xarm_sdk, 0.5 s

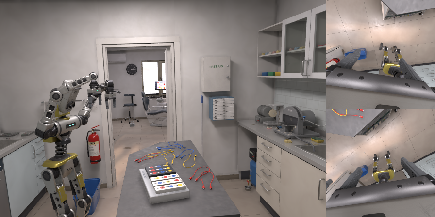R 396 -56 468, 0 0 -100, 0 -100 0, 110. L 332 271 398, 0 0 -100, 0 -100 0, 110. Base. Camera 1400 -1546 679, -30 94 -15, 95 30 -4
right.set_servo_cartesian([396.4, -56.4, 467.9, -179.9, -0.3, 0.0])
right.set_gripper_position(850)
left.set_servo_cartesian([331.6, 271.3, 398.1, -179.9, -0.2, 0.0])
left.set_gripper_position(850)
base.move(0.0, 0.0, 0.0)

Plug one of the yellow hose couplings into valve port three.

right.set_servo_cartesian([400.0, -54.1, 466.9, -180.0, 0.0, 0.0])
left.set_servo_cartesian([333.4, 273.0, 397.3, -180.0, 0.0, 0.0])
base.move(121.8, 12.3, 12.4)
